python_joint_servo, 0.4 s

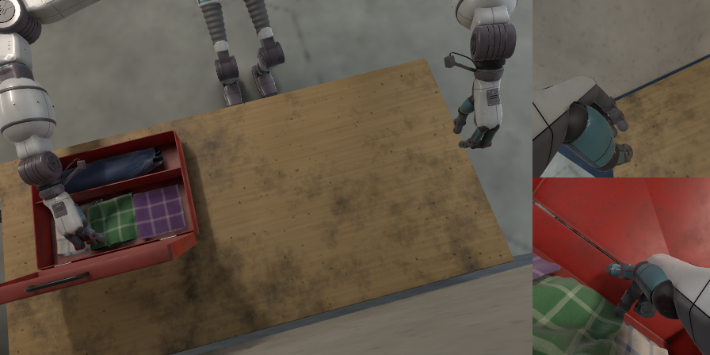R joints 129 83 -106 83 104 -17 -14, 822 -682 836, 42 2 -91, 91 8 42, 0, tips 73 103 113, 25 67 156, 9 55 93. L joints 134 63 -88 86 80 -55 29, 907 424 993, 14 -14 -98, -99 1 -14, 22, tips 22 -37 153, 30 -80 154, 6 -79 154. Torso joints 279. Base. Camera 1165 -187 2020, -29 6 -96, 30 95 -4
right.servo_j([2.259, 1.442, -1.841, 1.449, 1.817, -0.292, -0.251])
right.gripper.move(0.000)
right.move_thumb(0.073, 0.103, 0.113)
right.move_index(0.025, 0.067, 0.156)
right.move_middle(0.009, 0.055, 0.093)
left.servo_j([2.332, 1.092, -1.532, 1.501, 1.402, -0.957, 0.499])
left.gripper.move(0.022)
left.move_thumb(0.022, -0.037, 0.153)
left.move_index(0.030, -0.080, 0.154)
left.move_middle(0.006, -0.079, 0.154)
torso.move(0.279)
base.move(0.000, 0.000, 0.000)

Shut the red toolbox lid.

right.servo_j([2.280, 1.452, -1.823, 1.459, 1.773, -0.328, -0.208])
right.move_thumb(0.031, 0.056, 0.101)
right.move_index(0.026, 0.063, 0.155)
right.move_middle(0.008, 0.054, 0.093)
left.move_thumb(0.022, -0.036, 0.153)
left.move_index(0.030, -0.079, 0.154)
left.move_middle(0.006, -0.080, 0.154)
